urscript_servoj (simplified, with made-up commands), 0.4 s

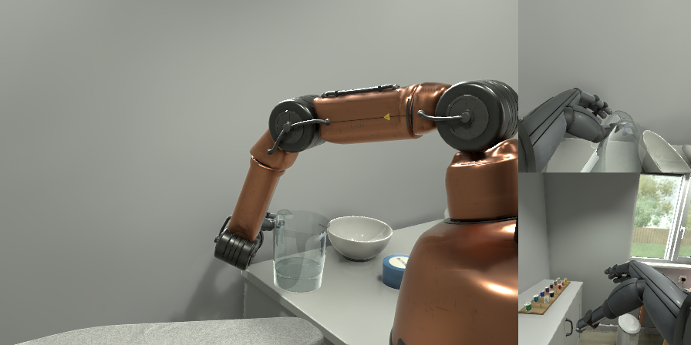R joints -34 45 -9 134 11 -68 36, 479 72 1178, 49 66 -57, 87 -34 35, 81, tips 13 -10 103, 18 89 104, 3 90 105, -11 90 102. L joints 115 78 5 66 -73 -79 103, 8 690 914, 98 10 -16, 11 -99 3, 19, tips 12 -25 104, 18 -54 105, 3 -58 105, -10 -55 102. Torso joints 293. Camera -982 -736 1632, 52 79 -33, 84 -54 4
right: servoj([-0.5853, 0.7808, -0.1604, 2.3438, 0.1896, -1.1788, 0.6338])
right: rq_move(0)
right: set_thumb([0.013, -0.010, 0.103])
right: set_index([0.018, 0.089, 0.104])
right: set_middle([0.003, 0.090, 0.105])
right: set_ring([-0.011, 0.090, 0.102])
left: servoj([2.0040, 1.3678, 0.0869, 1.1546, -1.2784, -1.3857, 1.8063])
left: rq_move(195)
left: set_thumb([0.012, -0.025, 0.104])
left: set_index([0.018, -0.054, 0.105])
left: set_middle([0.003, -0.058, 0.105])
left: set_ring([-0.010, -0.055, 0.102])
set_torso([0.293])

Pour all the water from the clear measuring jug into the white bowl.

left: servoj([2.0072, 1.3605, 0.0868, 1.1868, -1.2763, -1.3932, 1.7824])
left: rq_move(210)
left: set_thumb([0.013, -0.030, 0.103])
left: set_index([0.018, -0.052, 0.104])
left: set_middle([0.003, -0.055, 0.105])
left: set_ring([-0.010, -0.056, 0.102])
